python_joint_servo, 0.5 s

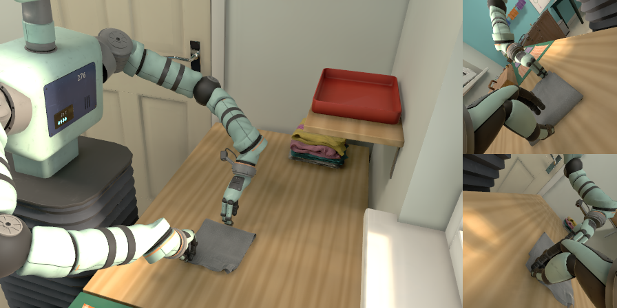R joints 66 58 -87 102 109 -26 -39, 433 -101 12, 5 12 -99, 11 99 12, 0, tips 12 37 104, 18 45 105, 3 44 105. L joints 61 38 -60 81 113 -65 -38, 501 48 43, 3 -6 -100, 9 99 -5, 29, tips 12 -19 105, 18 -61 105, 4 -60 105. Torso joints 230. Base. Camera 727 -720 723, -25 82 -52, 95 30 2
right.servo_j([1.157, 1.004, -1.527, 1.784, 1.903, -0.461, -0.684])
right.gripper.move(0.000)
right.move_thumb(0.012, 0.037, 0.104)
right.move_index(0.018, 0.045, 0.105)
right.move_middle(0.003, 0.044, 0.105)
left.servo_j([1.067, 0.668, -1.052, 1.413, 1.981, -1.139, -0.667])
left.gripper.move(0.029)
left.move_thumb(0.012, -0.019, 0.105)
left.move_index(0.018, -0.061, 0.105)
left.move_middle(0.004, -0.060, 0.105)
torso.move(0.230)
base.move(0.000, 0.000, 0.000)

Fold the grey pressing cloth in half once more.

right.servo_j([1.154, 0.999, -1.527, 1.777, 1.904, -0.462, -0.688])
right.move_thumb(0.013, 0.040, 0.104)
right.move_index(0.018, 0.039, 0.104)
right.move_middle(0.003, 0.039, 0.105)
left.servo_j([1.068, 0.666, -1.052, 1.409, 1.982, -1.140, -0.668])
left.gripper.move(0.030)
